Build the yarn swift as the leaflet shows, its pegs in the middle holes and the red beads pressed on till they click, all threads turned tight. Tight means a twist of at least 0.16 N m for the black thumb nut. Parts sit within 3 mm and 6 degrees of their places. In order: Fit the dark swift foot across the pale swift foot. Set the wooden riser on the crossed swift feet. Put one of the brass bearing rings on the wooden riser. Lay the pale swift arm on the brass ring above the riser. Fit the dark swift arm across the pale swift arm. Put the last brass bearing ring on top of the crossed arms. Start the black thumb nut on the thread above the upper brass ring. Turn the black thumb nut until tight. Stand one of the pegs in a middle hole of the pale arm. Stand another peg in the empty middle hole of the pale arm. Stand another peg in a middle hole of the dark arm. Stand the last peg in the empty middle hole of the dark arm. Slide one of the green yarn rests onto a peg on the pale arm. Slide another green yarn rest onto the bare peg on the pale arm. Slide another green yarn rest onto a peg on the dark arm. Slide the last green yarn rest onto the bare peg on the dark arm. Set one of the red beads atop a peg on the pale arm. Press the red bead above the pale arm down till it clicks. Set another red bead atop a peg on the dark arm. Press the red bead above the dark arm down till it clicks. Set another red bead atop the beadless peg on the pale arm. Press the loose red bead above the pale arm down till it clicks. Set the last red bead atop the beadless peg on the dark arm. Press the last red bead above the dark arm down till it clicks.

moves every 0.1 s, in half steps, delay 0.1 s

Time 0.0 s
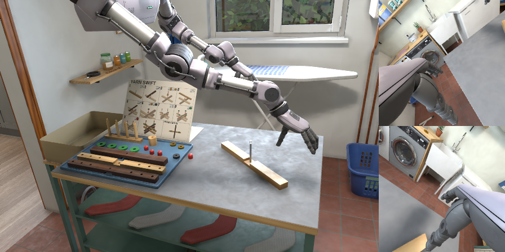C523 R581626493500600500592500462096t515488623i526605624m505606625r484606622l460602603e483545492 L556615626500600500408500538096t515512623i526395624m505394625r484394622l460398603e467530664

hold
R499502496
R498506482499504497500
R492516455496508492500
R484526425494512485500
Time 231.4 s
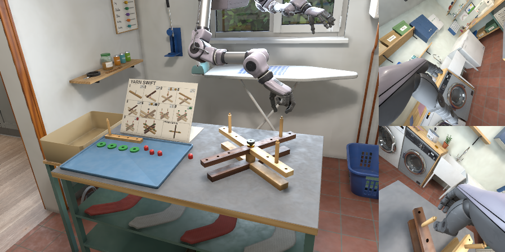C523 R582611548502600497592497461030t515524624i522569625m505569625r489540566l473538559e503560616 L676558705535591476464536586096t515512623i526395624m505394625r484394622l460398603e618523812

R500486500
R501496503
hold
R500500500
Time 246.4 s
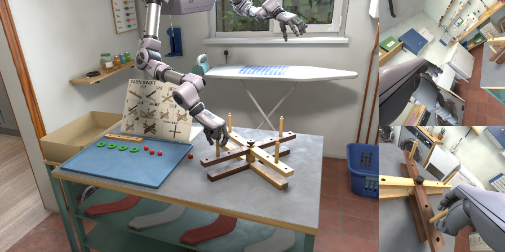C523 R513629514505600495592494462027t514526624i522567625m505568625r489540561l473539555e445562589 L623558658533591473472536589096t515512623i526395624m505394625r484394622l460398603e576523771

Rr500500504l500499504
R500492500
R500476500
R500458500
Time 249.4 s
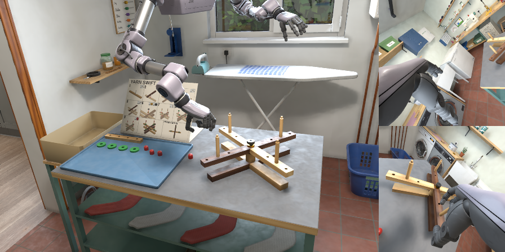C523 R498621524502600502600498499035t516512613i524581617m505544574r489540566l473538559e427553583 L623558658533591473473536589096t515512623i526395624m505394625r484394622l460398603e576523771

R447524532508462503500t500504499i500498500
R448522533508462503500t500510498i499490498m500500497r500500498l500500498
R447522532508462503500t500501500i500499500m500500499r500500501l500499500
R447524532507462504500t500504499i500495497m500500499r500500499l500500499
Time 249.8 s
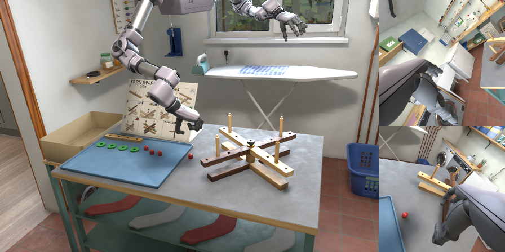C523 R486626531499600506597500526025t516519611i523575614m505544573r489540565l473538558e423549581 L623558658533591473472536589096t515512623i526395624m505394625r484394622l460398603e576523771

R446524534505460504500t501507499i500492497m500500497r500500497l500500498
R450522536505460504500t500496500i500503499m500500502r500500501l500500501
R448522535507462504500i501507500r500500502
R448524533507462504500m500500503
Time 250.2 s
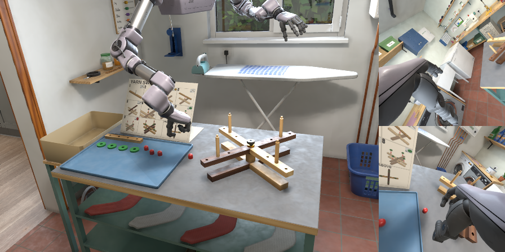C523 R475630538494599509585500552024t516519610i523574612m505543573r489540565l473537558e422549581 L623558659533591473472536589096t515512623i526395624m505394625r484394622l460398603e576523771

R447524532505462504500
R446524534504460506500
R448524535504462508500
R449524537502462507500
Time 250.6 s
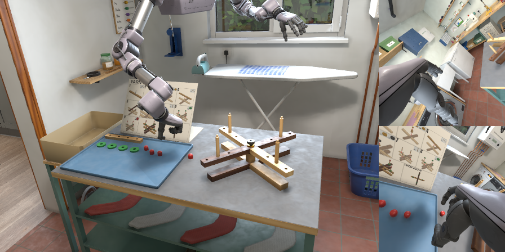C523 R464635545488599510568500573032t515514611i524579612m505543574r489540566l473537559e423550583 L623558658533591473472536589096t515512623i526395624m505394625r484394622l460398603e576523771

R447524537502462507500
R445522536499460508500
R448522535499460508500
R447524537499462508500
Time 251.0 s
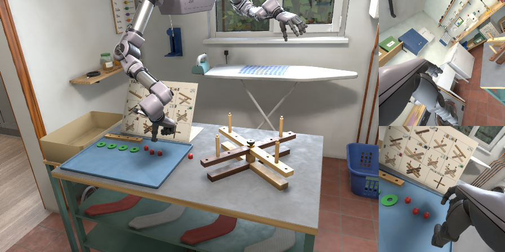C523 R453640552481598506545503589032t515514611i524579612m505543574r489540566l473537559e423553587 L623558658533591473472536589096t515512623i526395624m505394625r484394622l460398603e576523771

R445524536499462508500
R448522535499462508500
R447522537499462508500
R449524537499462508500
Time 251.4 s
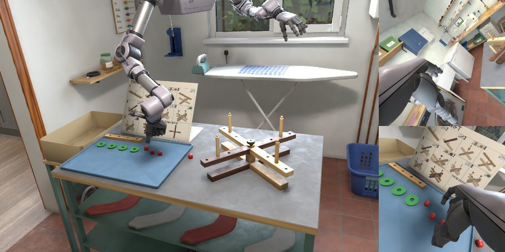C523 R441645560475597500518505598032t515514611i524579612m505543574r489540566l473537559e422555595 L623558658533591473472536589096t515512623i526395624m505394625r484394622l460398603e576523771

R449524537500462506500
R447524537500462506500
R445524536499462508500
R448524535499462508500
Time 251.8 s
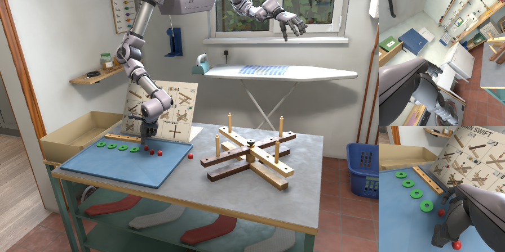C523 R430650567472596492491505599032t515514611i524579612m505543574r489540566l473537559e421558604 L623558658533591473472536589096t515512623i526395624m505394625r484394622l460398603e576523771

R450522536497462508500
R454518531498466506500
R464516526499474504500
R478510514499484504500
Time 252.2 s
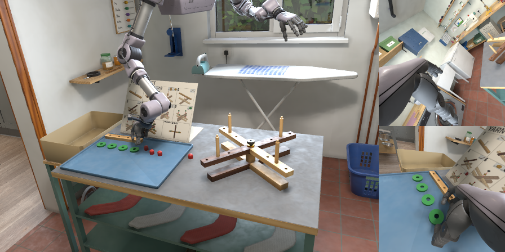C523 R420654574471594484466505594032t515514611i524579612m505543574r489540566l473537559e420559614 L623558659533591473472536589096t515512623i526395624m505394625r484394622l460398603e576523771

R491504507
hold
hold
R500500500
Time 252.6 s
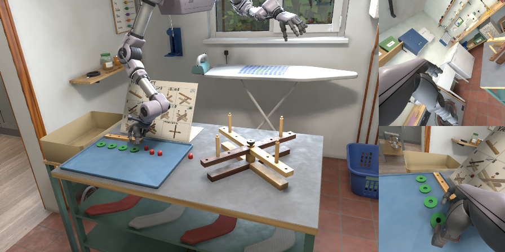C523 R418655575470594482461505592032t515514611i524579612m505543574r489540566l473537559e420559617 L623558658533591473472536589096t515512623i526395624m505394625r484394622l460398603e576523771

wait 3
R500504500500494500500
R503508499500488500500
R504514501502484501500
R502518501502482501500
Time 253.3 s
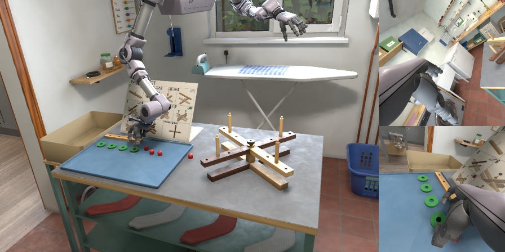C523 R418656575471594481457505590032t515514611i524579612m505543574r489540566l473537559e421560618 L623558659533591473472536589096t515512623i526395624m505394625r484394622l460398603e576523771

R500528500500486500500
R500538500
R503536499
R502526501
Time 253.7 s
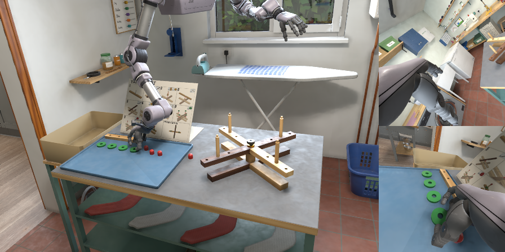C523 R418663575473594479450504586032t515514611i524579612m505543574r489540566l473537559e426562618 L623558659533591473472536589096t515512623i526395624m505394625r484394622l460398603e576523771

hold
R500504500
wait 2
Rt500501498i500498498
Rt500504498i500495498
